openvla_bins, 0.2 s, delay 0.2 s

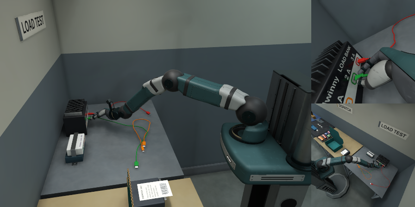R -368 79 1345, -94 34 0, -8 -20 98, 0, tips 10 37 124, 18 57 126, 6 45 62. Base. Camera 705, 0 -90 -43

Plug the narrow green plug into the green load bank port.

128 129 129 128 128 128 0 128 128 128 128 128 128 128 128 128 128 128 128
